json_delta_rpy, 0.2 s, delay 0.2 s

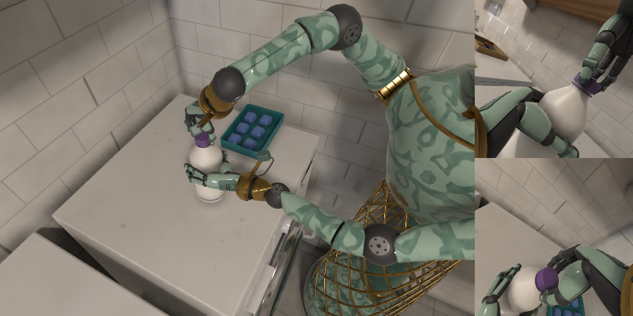R 502 -234 210, 0 0 -100, 39 -92 0, 37, tips 7 13 104, 21 63 106, 3 62 105. L 503 -234 126, 15 -98 -14, -99 -15 0, 81, tips 11 8 104, 17 -88 105, 3 -82 107. Camera 550 242 662, -17 -64 -75, -95 30 -4

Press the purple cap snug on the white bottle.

{"right": {"position": {"x": -3.5, "y": -0.3, "z": 21.3}, "rotation": {"roll": 0.0, "pitch": 0.0, "yaw": 1.1}, "grip": 0.73, "thumb": {"thumb_x": 1.6, "thumb_y": 0.0, "thumb_z": 0.1}, "index": {"index_x": -0.9, "index_y": 0.2, "index_z": -0.8}}, "left": {"position": {"x": -0.8, "y": 4.8, "z": 1.6}, "thumb": {"thumb_x": -1.5, "thumb_y": 3.2, "thumb_z": -2.6}, "index": {"index_x": 0.5, "index_y": -3.8, "index_z": -2.8}, "middle": {"middle_x": -0.2, "middle_y": -2.5, "middle_z": -1.9}}}
